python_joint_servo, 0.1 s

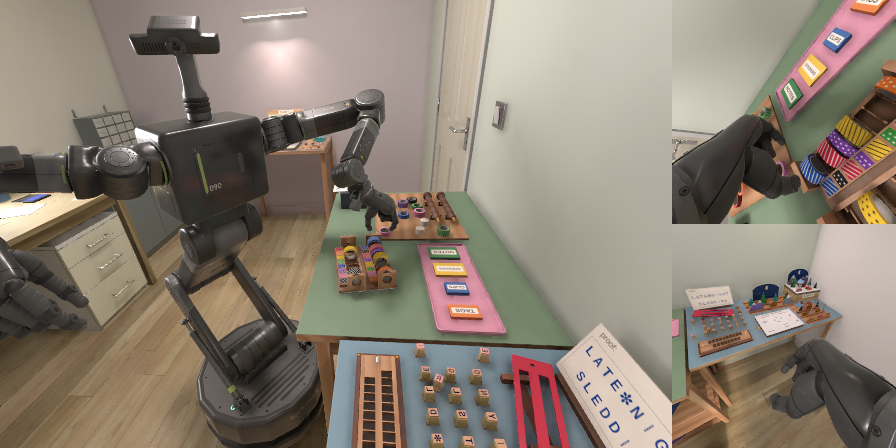R joints 56 112 -46 119 110 -46 35, 379 -414 284, 12 46 -88, 97 -26 0, 21, tips 15 21 125, 15 71 125, 6 43 75, -10 40 66, -21 39 60. L joints 111 49 -126 125 60 -93 111, 395 298 91, -23 21 -95, -78 -63 5, 34, tips 15 -13 125, 15 -80 126, 6 -44 75, -10 -40 66, -21 -39 59. Torso joints 263. Base. Camera 847 -412 547, -59 66 -46, 76 64 -6
right.servo_j([0.980, 1.950, -0.797, 2.070, 1.924, -0.809, 0.612])
right.gripper.move(0.021)
right.move_thumb(0.015, 0.021, 0.125)
right.move_index(0.015, 0.071, 0.125)
right.move_middle(0.006, 0.043, 0.075)
right.move_ring(-0.010, 0.040, 0.066)
right.move_little(-0.021, 0.039, 0.060)
left.servo_j([1.933, 0.857, -2.201, 2.176, 1.052, -1.626, 1.929])
left.gripper.move(0.034)
left.move_thumb(0.015, -0.013, 0.125)
left.move_index(0.015, -0.080, 0.126)
left.move_middle(0.006, -0.044, 0.075)
left.move_ring(-0.010, -0.040, 0.066)
left.move_little(-0.021, -0.039, 0.059)
torso.move(0.263)
base.move(0.000, 0.000, 0.000)

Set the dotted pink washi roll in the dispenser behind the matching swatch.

right.servo_j([0.979, 1.949, -0.797, 2.071, 1.922, -0.808, 0.614])
right.move_thumb(0.014, 0.022, 0.125)
right.move_index(0.016, 0.071, 0.125)
left.servo_j([1.907, 1.080, -2.162, 2.278, 0.904, -1.526, 1.893])
left.move_index(0.015, -0.081, 0.126)
